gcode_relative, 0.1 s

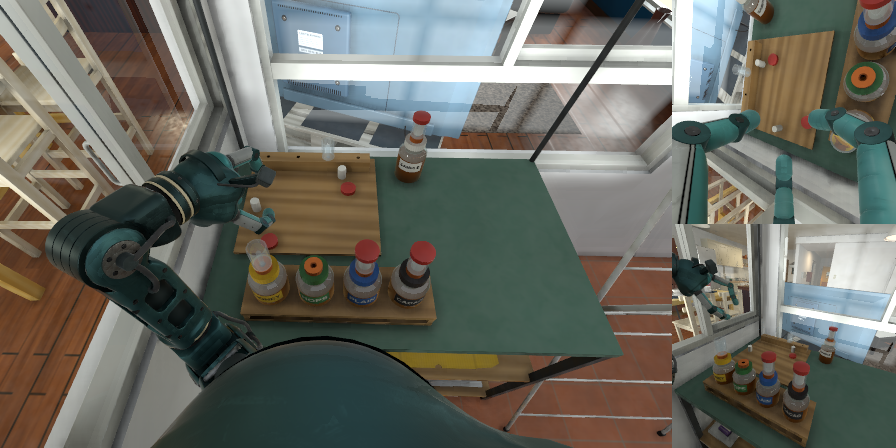R 453 75 328, 52 -37 -77, -62 45 -64, 55, tips 0 -36 152, 31 18 152, -31 18 152. Base. Head -8 55. Camera 101 -9 729, 57 -8 -82, -14 -99 0

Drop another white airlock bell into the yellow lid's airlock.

G91 G1 X19.3 Y-9.1 Z4.4 A0.3 B0.3 C0.7 S55.2
